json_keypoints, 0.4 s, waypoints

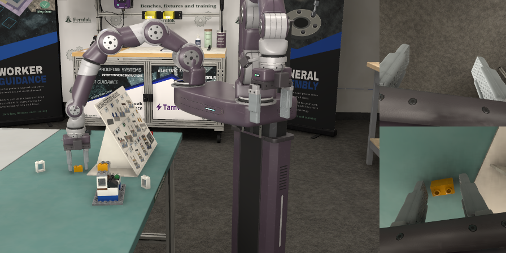R 455 -346 779, 0 -1 -100, -96 28 0, 48. L 220 418 1089, 0 0 -100, -100 2 0, 94. Base. Camera 1060 1276 1360, -55 -80 -25, -82 57 0
{"right": {"points": [454.8, -345.2, 899.2, 487.8, -355.7, 779.3, 422.1, -336.2, 779.1]}, "left": {"points": [219.1, 417.5, 1209.0, 162.7, 419.4, 1088.8, 276.6, 416.9, 1089.2]}, "base": [0.0, 0.0, 0.000]}

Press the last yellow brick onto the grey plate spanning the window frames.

{"right": {"points": [455.7, -342.7, 902.8, 475.7, -349.2, 782.9, 436.7, -337.6, 782.7]}, "left": {"points": [218.8, 417.7, 1209.0, 162.3, 419.4, 1088.8, 276.3, 417.0, 1089.3]}, "base": [0.1, 0.0, 0.000]}
